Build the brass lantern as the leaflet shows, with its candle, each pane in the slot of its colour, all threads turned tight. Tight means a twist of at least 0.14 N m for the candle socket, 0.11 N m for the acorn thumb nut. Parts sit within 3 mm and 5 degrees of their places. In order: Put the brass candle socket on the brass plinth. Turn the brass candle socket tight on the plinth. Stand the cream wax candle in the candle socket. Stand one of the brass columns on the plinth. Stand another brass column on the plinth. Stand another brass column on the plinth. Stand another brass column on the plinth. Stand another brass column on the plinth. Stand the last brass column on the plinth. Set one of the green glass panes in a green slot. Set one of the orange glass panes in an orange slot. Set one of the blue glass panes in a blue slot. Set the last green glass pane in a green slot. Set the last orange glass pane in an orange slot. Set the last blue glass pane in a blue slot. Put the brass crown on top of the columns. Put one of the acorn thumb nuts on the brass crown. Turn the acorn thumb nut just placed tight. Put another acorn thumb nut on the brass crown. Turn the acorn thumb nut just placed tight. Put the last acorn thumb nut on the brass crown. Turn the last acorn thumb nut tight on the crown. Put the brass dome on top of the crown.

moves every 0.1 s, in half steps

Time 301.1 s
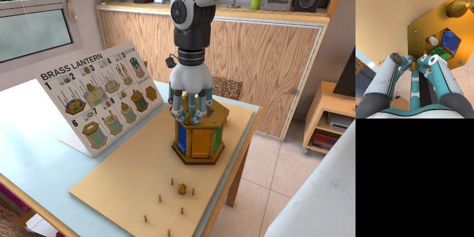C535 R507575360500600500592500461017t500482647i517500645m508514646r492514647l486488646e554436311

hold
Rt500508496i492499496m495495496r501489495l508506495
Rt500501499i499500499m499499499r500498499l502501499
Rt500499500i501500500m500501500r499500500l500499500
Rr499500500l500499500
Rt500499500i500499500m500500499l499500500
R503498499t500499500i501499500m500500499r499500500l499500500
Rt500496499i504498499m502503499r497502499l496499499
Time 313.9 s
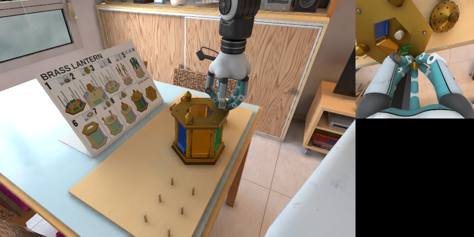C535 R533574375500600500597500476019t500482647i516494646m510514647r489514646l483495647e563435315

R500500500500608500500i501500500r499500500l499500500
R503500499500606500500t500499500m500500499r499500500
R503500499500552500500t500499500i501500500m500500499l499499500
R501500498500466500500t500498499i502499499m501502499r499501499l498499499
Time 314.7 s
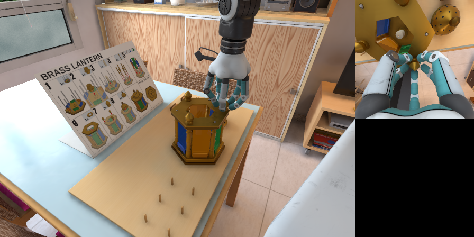C535 R533574375500600500600500504029t500478647i521493646m513518646r486518646l478493647e563435315

R503498499500394500500
R503498499500394500500r500500501
R501500498500392500500i501500500
R501500498500392500500
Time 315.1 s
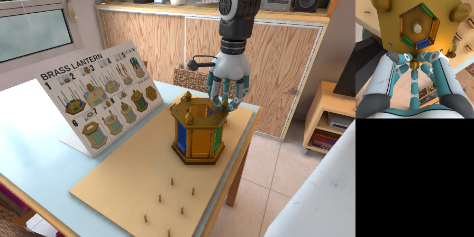C535 R533574375500600500567500574029t500477647i521493646m513519646r486518647l478493647e563435315

R503498499500394500500
R503498499500394500500
R503498499500394500500
R503498499500392500500
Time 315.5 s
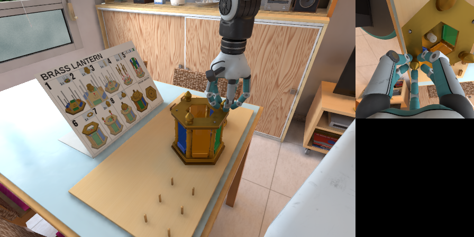C535 R533574375500600500505500600029t500477647i522493646m513519646r486518647l478493647e563435315

R503498499500392500500
R500500500500394500500
R500500500500394500500
R503498499500392500500
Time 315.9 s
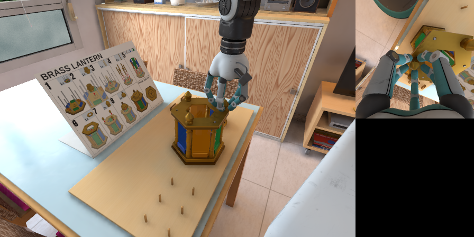C535 R533574375500600500425500566029t500477647i522493646m513519646r486518647l478493647e563435315

R503498499500392500500
R503498499500394500500
R501498498500394500500
R501498498500392500500
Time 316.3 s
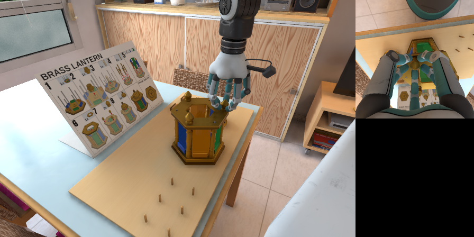C535 R533574375500600500400500503029t500477647i522493646m513519646r486518647l478493647e563435315

R503500499500392500500
R502500501502394501500
R502498501502394501500
R501498498500394500500
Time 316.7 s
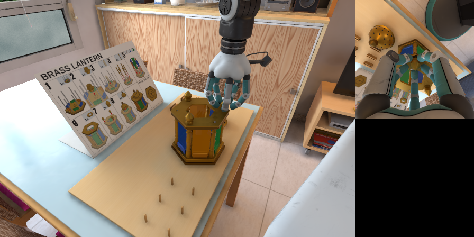C535 R533574375500600500436500424029t500477647i522493646m513519646r486518647l478493647e563435315

R501498498500392500500
R503498499500392500500t500503500i498501500m499498500r502498500l503501500
R503498499500394500500t500505500i496501500m498496500r503496500l505502500
R503498499500406500500t500505500r504496500l505502500
